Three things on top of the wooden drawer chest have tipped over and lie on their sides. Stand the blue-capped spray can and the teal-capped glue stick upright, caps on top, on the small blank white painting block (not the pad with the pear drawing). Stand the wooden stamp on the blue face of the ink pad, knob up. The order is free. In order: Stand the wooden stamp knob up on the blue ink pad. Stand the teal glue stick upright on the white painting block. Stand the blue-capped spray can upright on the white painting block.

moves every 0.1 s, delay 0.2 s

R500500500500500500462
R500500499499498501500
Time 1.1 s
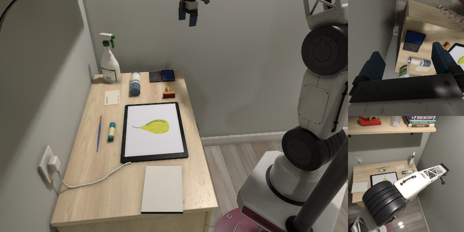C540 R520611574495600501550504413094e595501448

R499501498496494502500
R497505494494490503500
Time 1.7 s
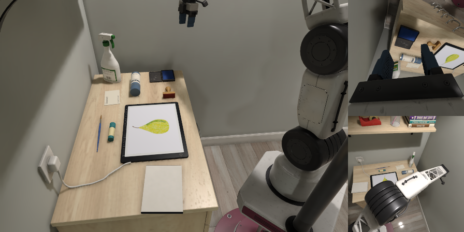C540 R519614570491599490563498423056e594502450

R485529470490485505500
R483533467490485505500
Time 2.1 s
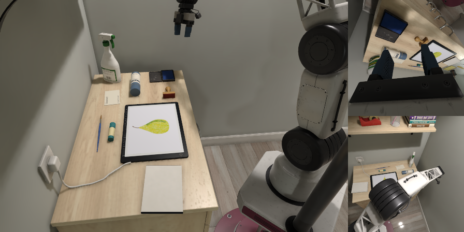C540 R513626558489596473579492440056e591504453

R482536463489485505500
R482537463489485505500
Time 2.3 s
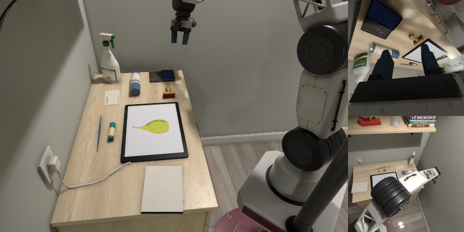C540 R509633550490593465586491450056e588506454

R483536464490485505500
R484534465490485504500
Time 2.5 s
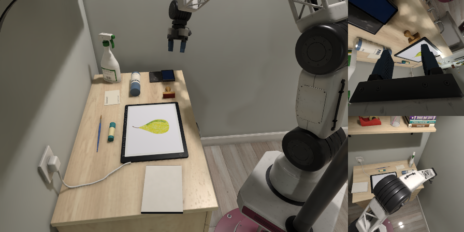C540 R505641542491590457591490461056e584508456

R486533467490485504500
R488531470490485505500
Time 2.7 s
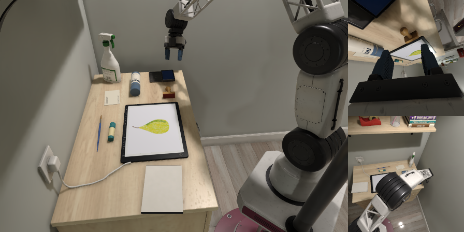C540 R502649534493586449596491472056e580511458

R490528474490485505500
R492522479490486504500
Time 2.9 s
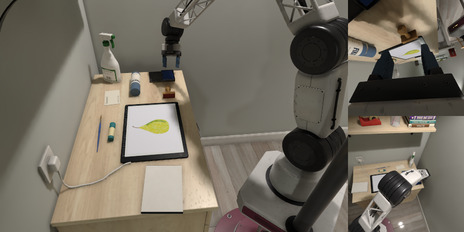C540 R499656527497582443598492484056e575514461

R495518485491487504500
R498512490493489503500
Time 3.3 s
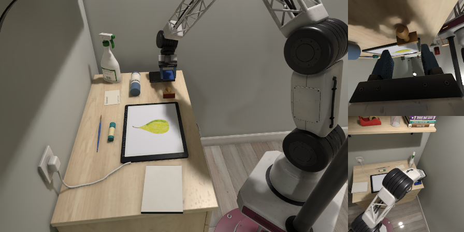C540 R496665519505573432600498505056e567520466

hold
R500500500500500500500
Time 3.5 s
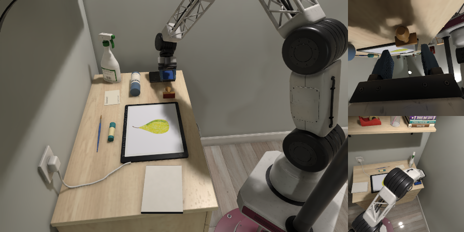C540 R496666518508571430599500510056e565521467

hold
hold
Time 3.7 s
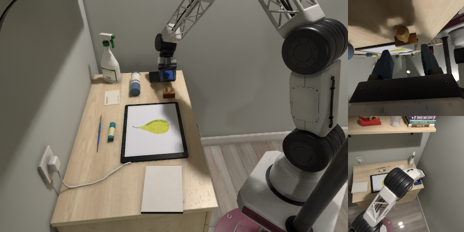C540 R496666518508571430599500511056e564522467

R499507495
R499517487
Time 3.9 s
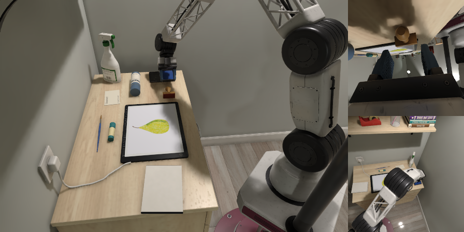C540 R496666518508571430599500511056e564522467

R500523484
R500522488500500500479
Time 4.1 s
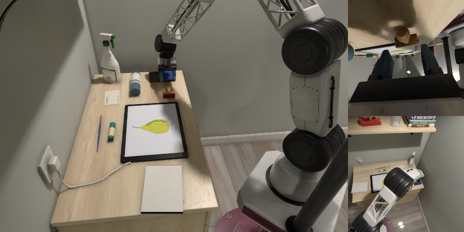C540 R495668516508571430599500511056e564522467

R500517493
R501511496
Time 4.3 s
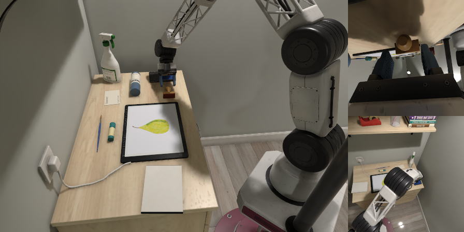C540 R496673513508571430599500511056e562523467

R501505498
hold
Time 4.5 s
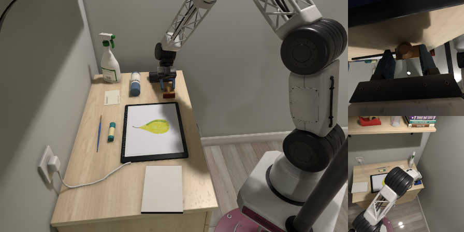C540 R496677512508571430599500511042e561525468

R500500500500500500465
hold
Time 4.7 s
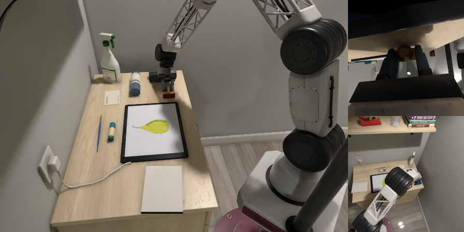C540 R496677511508571430599500511035e561525468

hold
hold
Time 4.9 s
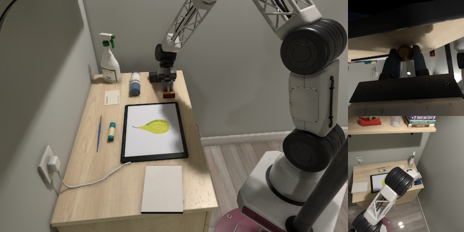C540 R496677511508571430599500511028e561525468

R500492501
R500483503501499501500
R500477506505496504500
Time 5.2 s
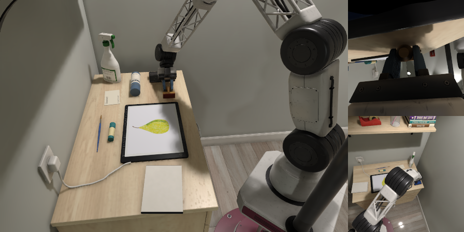C540 R496677511508571430599500511027e561525468

R500477508508494507500
R500480510510492510500
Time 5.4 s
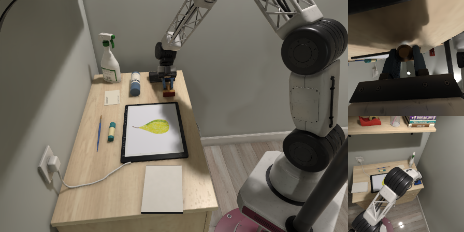C540 R496674512508571430599501512027e562524467

R501483511511490511500
R501484513511490511500
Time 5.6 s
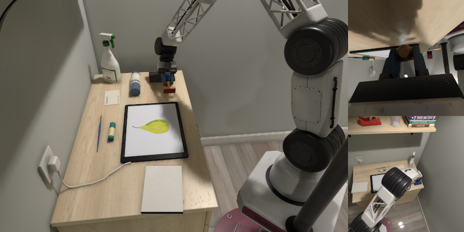C540 R496669514507576435599505516027e565520463

R500486514511490511500
R500487515512490511500
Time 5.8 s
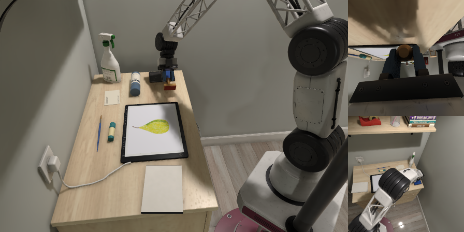C540 R496665516505581442596511524027e568517460

R500488515512490511500
R500489516511490511500
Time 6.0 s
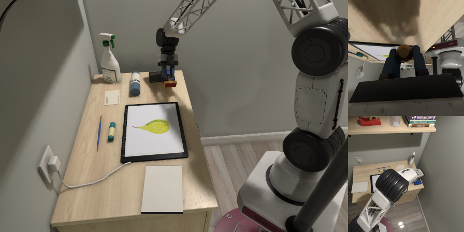C540 R496662519502586449593517532027e571515457

R501491517511491511500
R501491518512491511500
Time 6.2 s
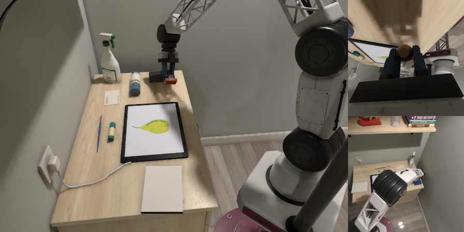C540 R496660522498590457589521541027e574512454

R500493518512490511500
R500494518512490511500
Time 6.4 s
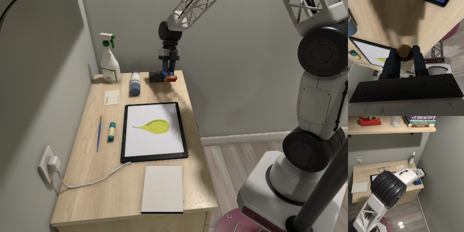C540 R496658526493593464584525548027e577511452

R500495518511490511500
R500496518511490512500
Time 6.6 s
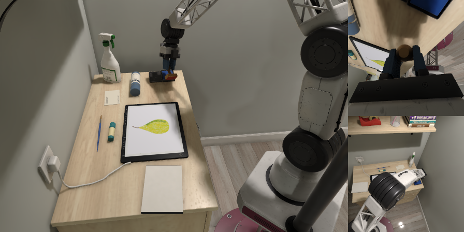C540 R496656530488595471578527557027e579510451

R500497518512491512500
R500498517512491511500
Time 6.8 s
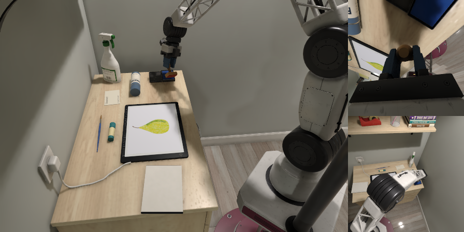C540 R496655534482596478571528565027e581509450

R500500517512490511500
R500500517511490511500
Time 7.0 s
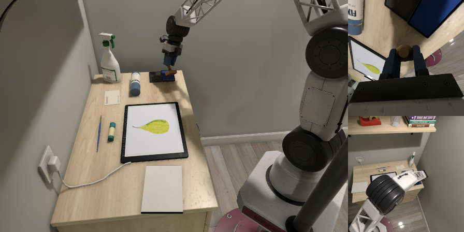C540 R496654538475596485563528572027e583509449

R500501515511491511500
R499503514512491511500
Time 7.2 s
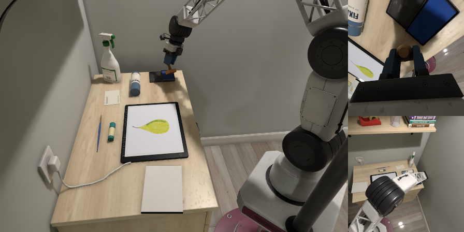C540 R496654541468594491555526579027e585509449

R499503513512490511500
R500504512511490511500
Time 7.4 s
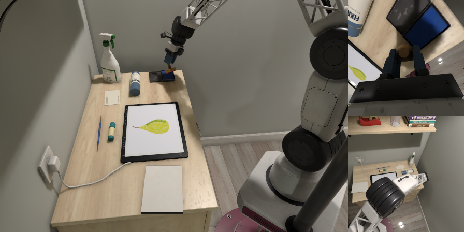C540 R496655545461592496548524585027e586509449

R499505511511490512500
R499505509512490512500
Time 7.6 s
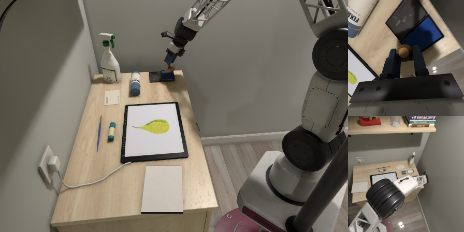C540 R496655548454589501539520590027e588510449

R499506507512490511500
R499506505511491510500
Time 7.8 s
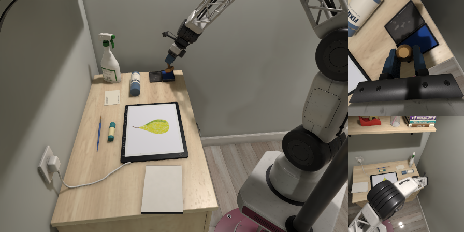C540 R496656550448585503533517593027e589513449

R499506503509493509500
R499504501507494507500e503508500
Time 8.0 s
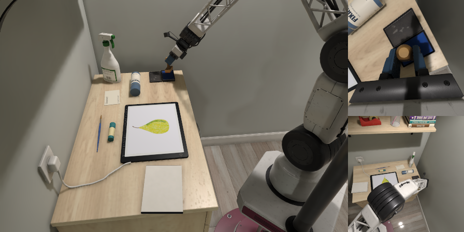C540 R495657552439579507523509597027e590515449

R499502501505495505500
R500501500503498503500
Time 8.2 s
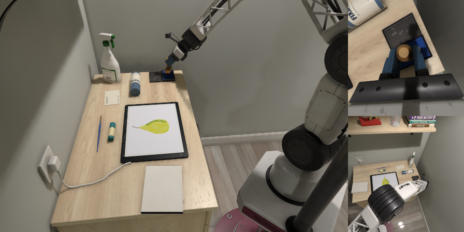C540 R495659553433574509517504598027e591518449

hold
R500501500
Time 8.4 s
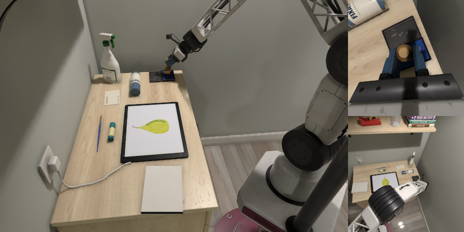C540 R495659553430571509513501599027e591520449

hold
hold
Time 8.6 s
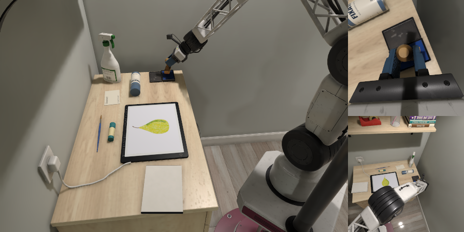C540 R495659553429570510513500599027e592520449

hold
R501506500
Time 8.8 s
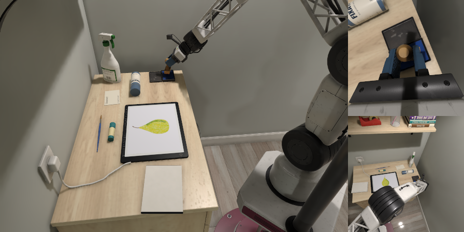C540 R495660553429570510513500599027e592520449

R501511500
R500512500
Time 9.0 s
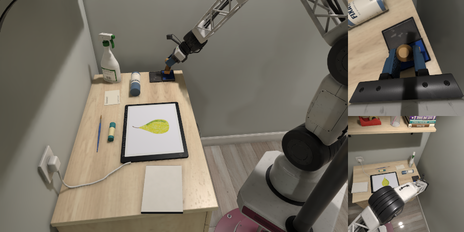C540 R495660553429570510513500599027e592520449

R499509500
R500506500
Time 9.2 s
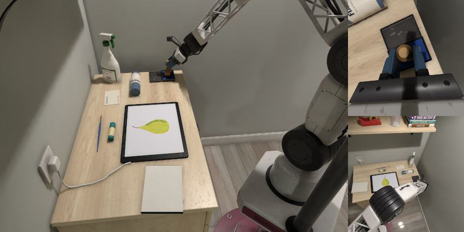C540 R495663553429570509513500599027e591521450

R500504500
hold
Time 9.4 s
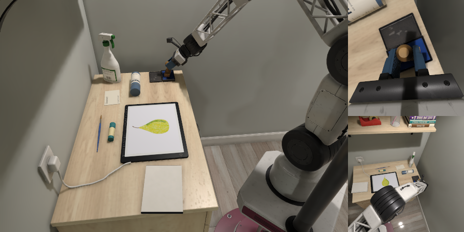C540 R495664553429570510513500599027e591522451

hold
R500501500500500500526
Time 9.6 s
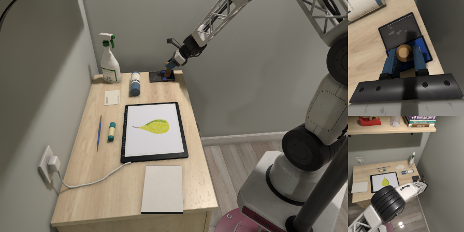C540 R495665553429570510513500599027e590523451

hold
hold
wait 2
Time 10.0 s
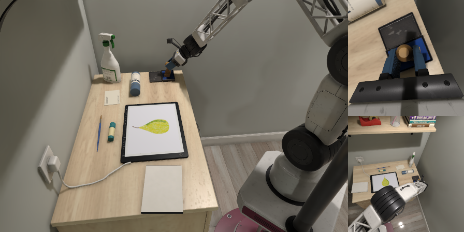C540 R495665553429570510513499599027e590523451

hold
hold
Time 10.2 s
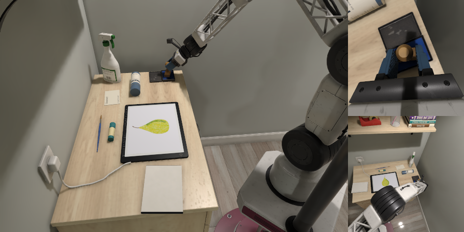C540 R495665553429570510513500599044e590523451

hold
R504492499
R509482498
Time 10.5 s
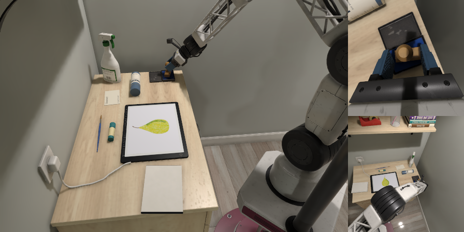C540 R495665553429570510513500599053e590523451

R514470498
R515465496499500499500
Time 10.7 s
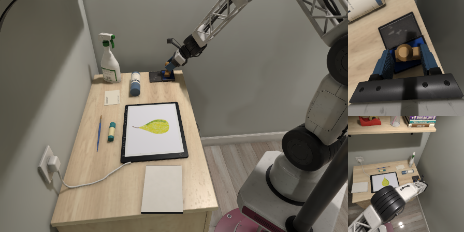C540 R495664553429570510513500599053e591522451

R508471489495503495500
R499483480491507491492
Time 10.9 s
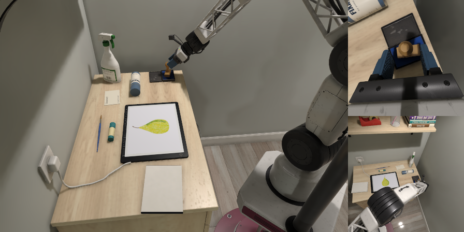C540 R498658552429570510513499599053e594519447

R492492474489510489500
R488497471488510489500
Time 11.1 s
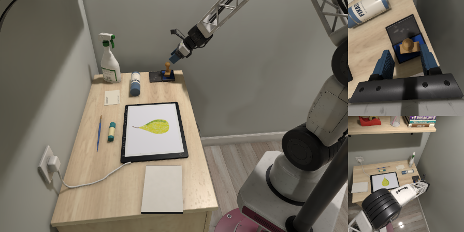C540 R500651550431572509515502599053e597515443

R483500467488510488500
R480501464488510488500
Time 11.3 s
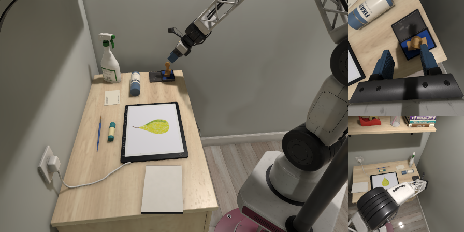C540 R499649545438578508523508597053e596510440

R478502460488510488500
R476503456488510489500
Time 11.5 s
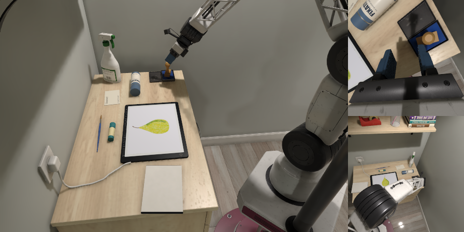C540 R496649538445584505531514594045e594507438

R473504454488510489500
R472505452487510489500
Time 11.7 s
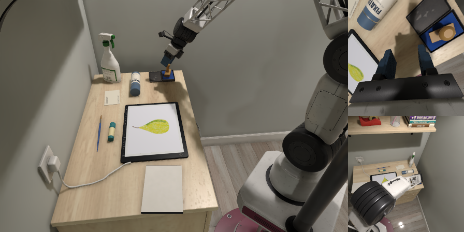C540 R491650529453588502539519590045e591505436

R472505452488509489500
R471506452488509489500
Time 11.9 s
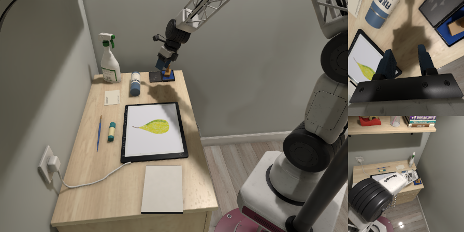C540 R485650519460592497548523585045e588504434

R471507452488509489500
R470506452489509490500
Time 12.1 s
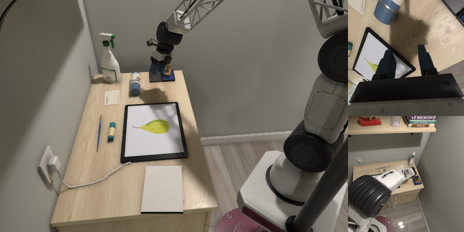C540 R480651509468594492555526579045e584503433

R470507452489509490500
R471507451488509490500
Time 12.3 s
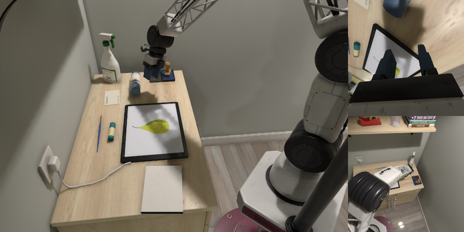C540 R473653499475596486563527573045e579504432

R471507451488509490500
R471507452488509490500
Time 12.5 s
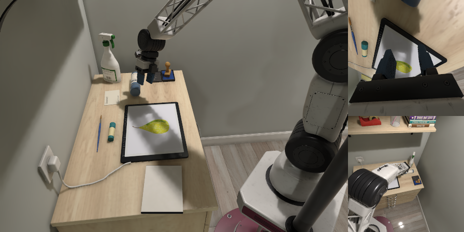C540 R467654488481596480570528566045e574505430

R470508452488510489500
R471508453488510489500
